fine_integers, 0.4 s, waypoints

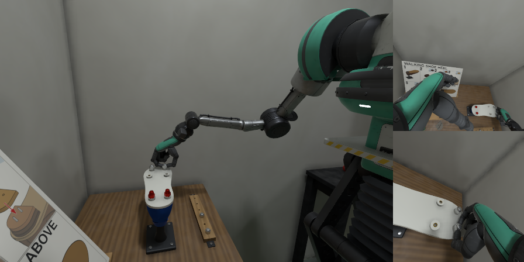R 471 -444 168, -1 0 -100, 94 -34 -1, 5, tips 18 32 105, 18 61 107, 7 44 73, -10 40 64, -21 39 58. L 498 30 646, -4 -73 -68, -93 -22 29, 96, tips 15 12 123, 21 -106 124, 4 -106 125, -13 -107 122, -28 -104 102. Base. Camera 514 262 494, -23 -94 -24, -97 23 2
47052,-44358,16824,-25617,-18072,24,543,1766,3191,10522,1844,6099,10728,666,4369,7264,-953,4016,6423,-2124,3891,5807,49834,2992,64570,19616,-13570,5490,9600,1504,1197,12309,2112,-10564,12424,394,-10617,12530,-1257,-10691,12154,-2814,-10439,10221,0,0,0

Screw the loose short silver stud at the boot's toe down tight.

46830,-44267,16774,-30382,-7770,73,0,1766,3791,10322,1944,5199,10428,667,4371,6833,-950,4009,6024,-2077,3893,5482,49807,3021,64573,19614,-13571,5492,9600,1503,1196,12309,2112,-10563,12425,394,-10616,12531,-1257,-10692,12153,-2814,-10439,10221,2,-4,-1
